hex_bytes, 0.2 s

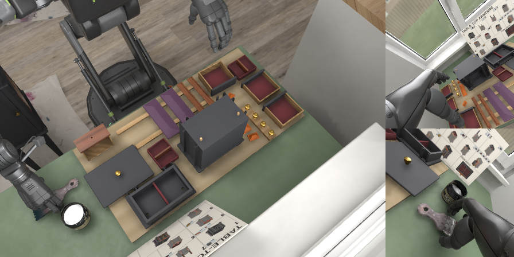R -438 1082 270, 0 100 1, 68 1 -73, 62, tips 15 8 124, 24 85 126, 6 86 125, -10 41 66, -22 39 60. L 38 739 637, 0 100 0, -59 0 81, 96, tips 15 12 123, 21 -106 124, 4 -106 125, -13 -107 122, -28 -104 102. Base. Camera 1887, 1 90 43, 100 -1 0

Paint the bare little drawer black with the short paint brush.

7FF7FD85980080080058B800800800800800800800800800800800800800800800800800800800800800000800800800800800800800800800800800800800800800800800800
